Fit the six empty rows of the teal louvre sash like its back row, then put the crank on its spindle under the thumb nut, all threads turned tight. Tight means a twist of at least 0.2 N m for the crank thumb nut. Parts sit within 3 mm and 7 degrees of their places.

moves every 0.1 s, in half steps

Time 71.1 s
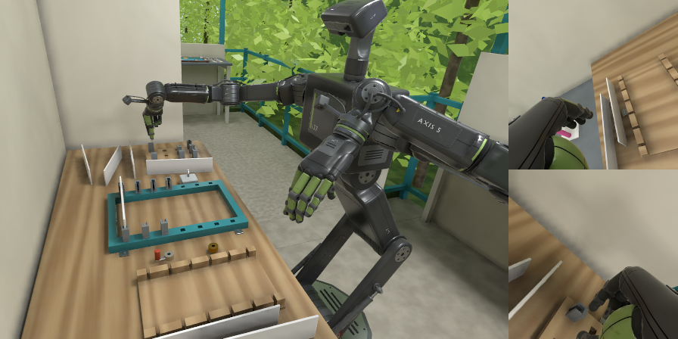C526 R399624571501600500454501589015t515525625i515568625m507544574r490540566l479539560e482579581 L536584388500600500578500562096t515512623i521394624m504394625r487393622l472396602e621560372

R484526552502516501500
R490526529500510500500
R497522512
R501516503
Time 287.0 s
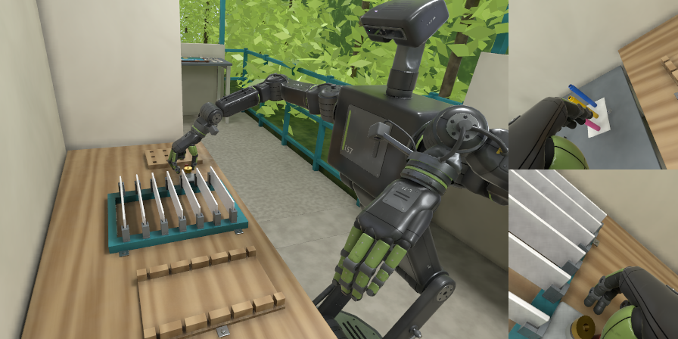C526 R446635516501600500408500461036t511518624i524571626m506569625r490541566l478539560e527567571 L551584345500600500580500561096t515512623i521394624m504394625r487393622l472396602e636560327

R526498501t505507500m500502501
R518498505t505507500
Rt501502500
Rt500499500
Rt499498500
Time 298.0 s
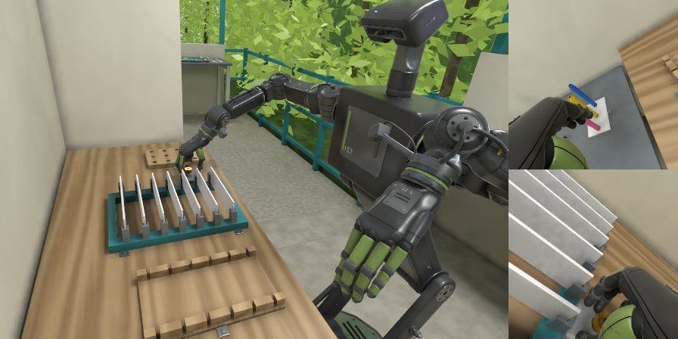C526 R454635513500600499408500460030t517526624i524571626m506573626r490541566l478539560e531566573 L551584345500600500579500561096t515512623i521394624m504394625r487393622l472396602e636560327

R503500524t499499500
R486502532t498497501m500495499
R481502535m499493499
R462502520m499491498
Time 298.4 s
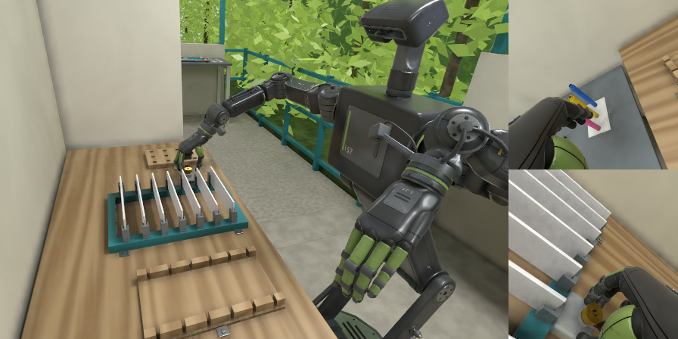C526 R451636518500600499408500460033t515524624i525573626m507572626r490541566l478539560e532565574 L551584345500600500579500561096t515512623i521394624m504394625r487393622l472396602e636560327

R447500500m499492498
R466498482m500499500
R498498474m500502501
R508498467
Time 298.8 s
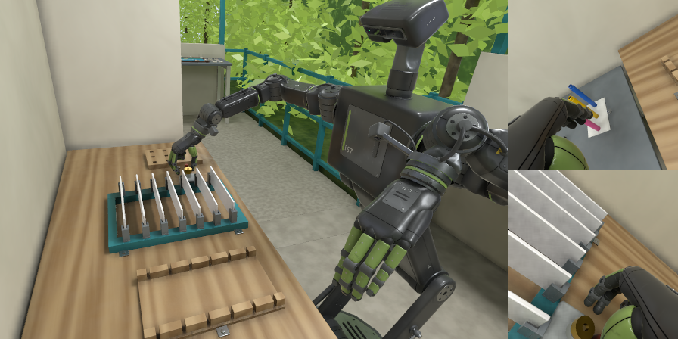C526 R446636516501600500408501461037t509518625i524571626m506569625r490541566l478539560e527567571 L551584345500600500580500561096t515512623i521394624m504394625r487393622l472396602e636560327

R511500462t506507499
R537498477t508509499m500501500
R559496499t508512499
R540498520t502504500
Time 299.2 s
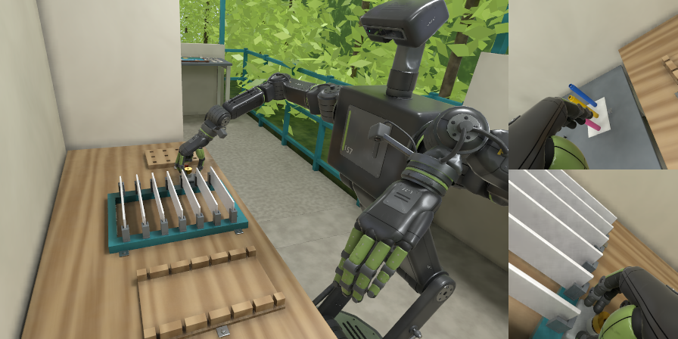C526 R454635513500600499408500460031t517526624i524571626m507573626r490541566l478539560e530566573 L551584345500600500579500561096t515512623i521394624m504394625r487393622l472396602e636560327

R505500525t499499501
R486502532
R478502536t498498500m499494498
R462502520m498491498
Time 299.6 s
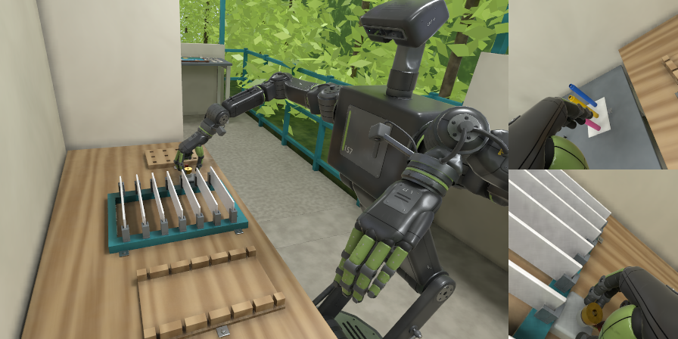C526 R451636518500600499408500460033t515524625i525572626m507572626r490541566l478539560e532565574 L551584345500600500579500561096t515512623i521394624m504394625r487393622l472396602e636560327

R447500500m499492498
R466498482m500499500
R500498478
R521498487m500503501
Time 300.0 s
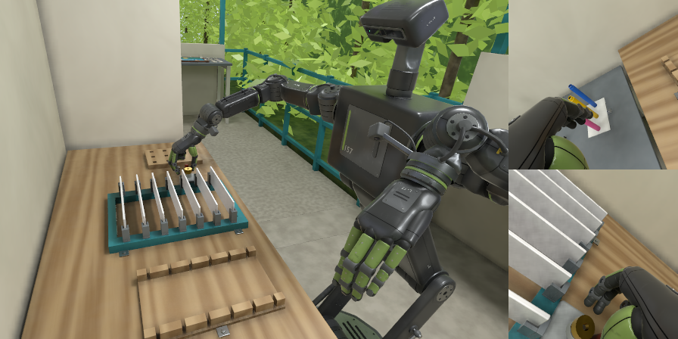C526 R446636516501600500408500461035t510519624i524571626m506569625r490541566l478539560e527567571 L551584345500600500579500561096t515512623i521394624m504394625r487393622l472396602e636560327

R527498499t506506500
R518498502t505506499
Rt502502500
Rt500499500
hold
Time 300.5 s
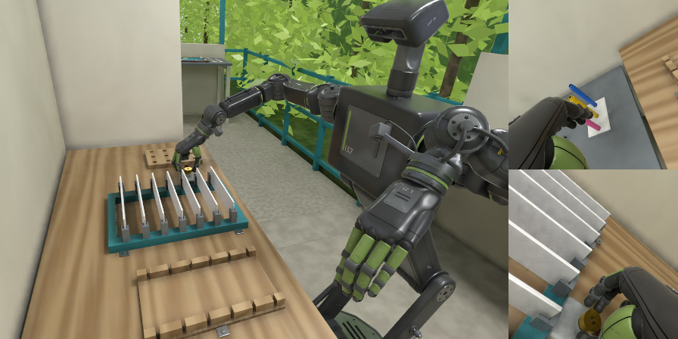C526 R449636516500600499408500460031t516524624i524571626m506570625r490541566l478539560e530566573 L551584345500600500579500561096t515512623i521394624m504394625r487393622l472396602e636560327

R502498501500496500500t499497500i500501500m500501500
R502498501500478500500
R503496502500458500500
R502498501500448500500
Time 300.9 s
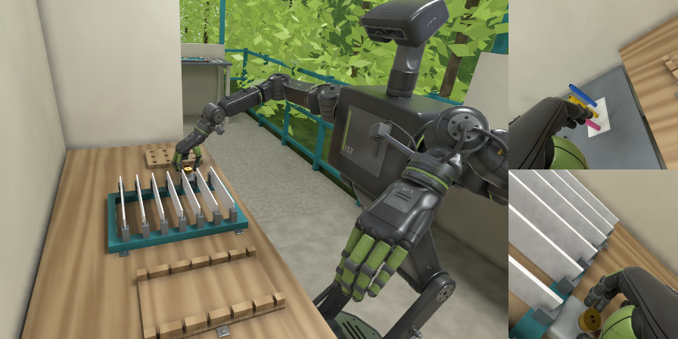C526 R450636517501600500416501446034t515522624i524571626m506571626r490541566l478539560e530566573 L551584345500600500579500561096t515512623i521394624m504394625r487393622l472396602e636560327

R502498501499446502500
R503498499499444502500
R502498501500448500500
R501498498500468500500
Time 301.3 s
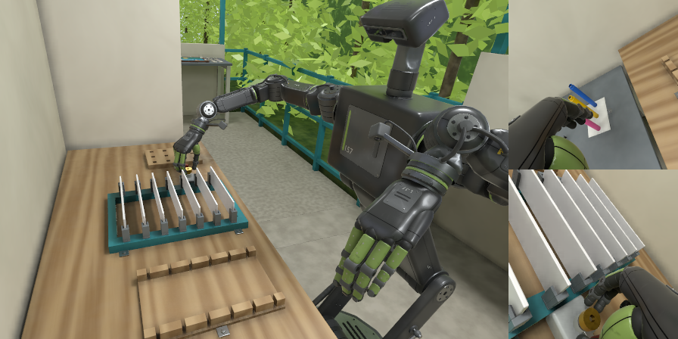C526 R450635517501600500443500418035t515521624i524572626m506571626r490541566l478539560e527568571 L551584345500600500579500561096t515512623i521394624m504394625r487393622l472396602e636560327

hold
hold
hold
Rt500505500i500493500m500495500
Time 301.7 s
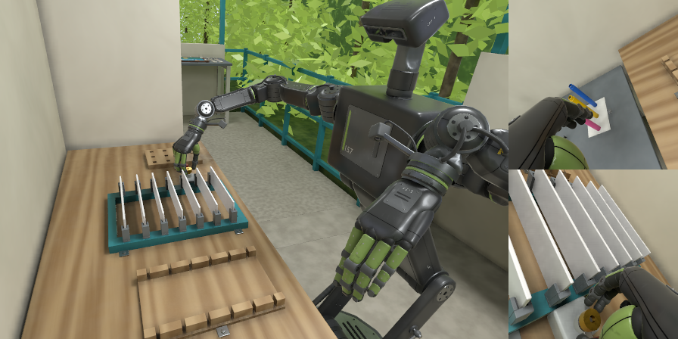C526 R450635517501600500447500415034t515522624i524571626m506571626r490541566l478539560e526568571 L551584345500600500579500561096t515512623i521394624m504394625r487393622l472396602e636560327

R500500500
Rt500505500i500493500m500495500
Rt500504500i500493500m500494500
Rt500504500i499493500m500494500
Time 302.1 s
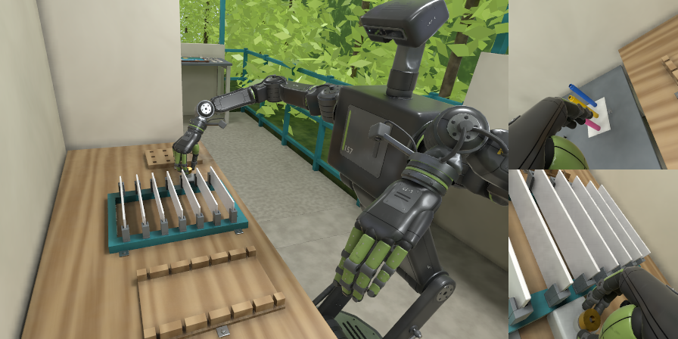C526 R450635517501600500447500415022t515527624i524563626m506565626r490541566l478539560e526568571 L551584345500600500579500561096t515512623i521394624m504394625r487393622l472396602e636560327

Rt500504500i499499499m500499499
Rt500502500i499496499m500498499
Rt500507498i499494498m500496498r500500499l501500499
Rt501511497i499490498m500493498r500500497l501500497
Rt501512496i499490497m500492497
Rr500500497
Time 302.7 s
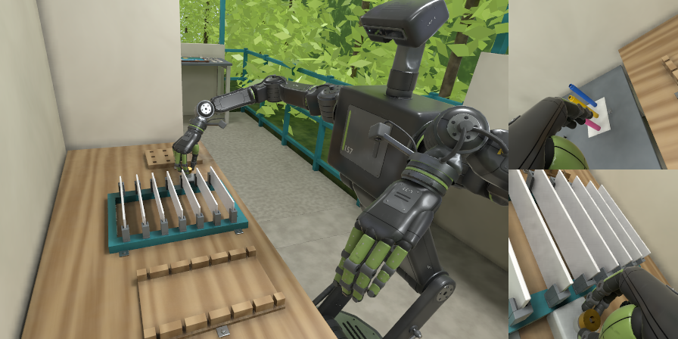C526 R450635517501600500447500415019t515529624i525562626m506564625r490541563l479539557e526568571 L551584345500600500579500561096t515512623i521394624m504394625r487393622l472396602e636560327

Rr500500497l501501497
hold
Rr500500497
Rr500501497l500500498
R502498501500508500500
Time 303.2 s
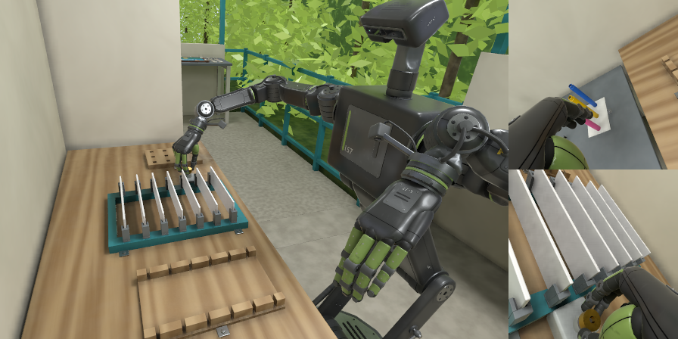C526 R450635517501600500447500415018t515529624i525562626m506564625r490541559l479540553e526568571 L551584345500600500579500561096t515512623i521394624m504394625r487393622l472396602e636560327

R500498500500524500500r500501497l500500498
R500500500500536500500
R499498502500538500500
R499500502500538500500t504512497i498493498r500501499l500501499
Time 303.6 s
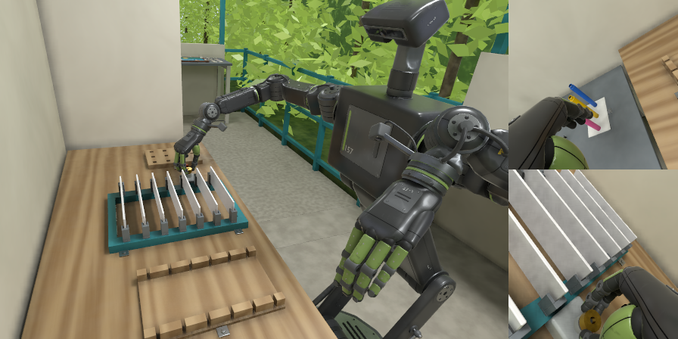C526 R450635516501600499427500431019t513528624i525560626m506564625r490542557l479540552e529567572 L551584345500600500579500561096t515512623i521394624m504394625r487393622l472396602e636560327

R498500503502540501500
R498500503502540501500
R497500505500540500500
R497500505500540500500t506513497i498495498r500501499l500501500
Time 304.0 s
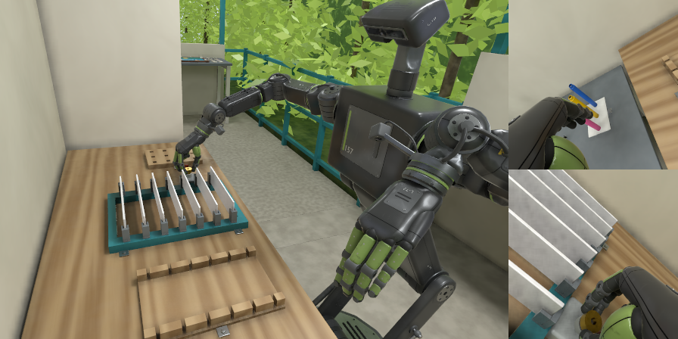C526 R450635516500600499411500455018t513528624i525559625m507565625r490542556l478541551e530566573 L551584345500600500579500561096t515512623i521394624m504394625r487393622l472396602e636560327

R498500506503540499500
R498500506503540499500
R499500504500540500500
R499500504500532500500
